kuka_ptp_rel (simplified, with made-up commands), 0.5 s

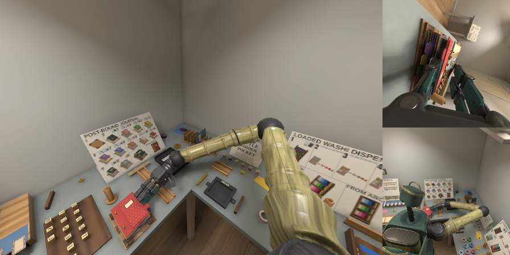R joints 95 54 64 120 -13 -41 -11, 536 -18 79, -33 89 -31, -11 29 95, 29. Torso joints 562. Base. Head -29 30. Camera 129 -44 636, 76 -42 -50, -49 -87 0

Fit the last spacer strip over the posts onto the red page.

PTP_REL {A1 5.98, A2 -6.91, A3 2.48, A4 -14.79, A5 -9.54, A6 -30.40, A7 -8.84}
SET_torso({t1 2.1})
